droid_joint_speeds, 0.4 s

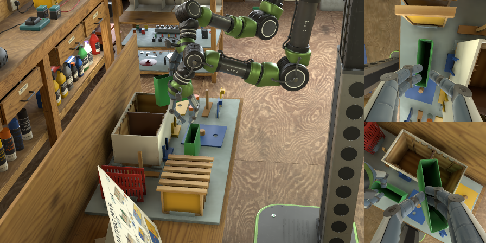R joints -37 26 90 33 -93 92, 545 179 284, 37 13 -92, 56 -82 11, 0, tips 0 -7 144, 12 7 146, -12 7 146. L joints 12 1 109 2 -79 168, 483 315 178, -18 7 -98, 98 2 -18, 12, tips 0 15 145, 12 -14 146, -12 -14 146. Torso joints 825. Base. Camera 183 1911 1089, 17 -85 -49, -98 -17 -4

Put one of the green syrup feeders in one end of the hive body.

[0.25, 0.08, -0.09, -0.35, 0.46, 0.70, 1.00, 0.000, 0.000, 0.000, 0.000, 0.000, 0.000, 0.000, 0.000, 0.000, 0.00, 0.00, 0.01, 0.00, 0.00, 0.00, 0.90, 0.000, 0.000, 0.000, 0.000, 0.000, 0.000, 0.000, 0.000, 0.000, 0.000, 0.000, 0.000, 0.000]
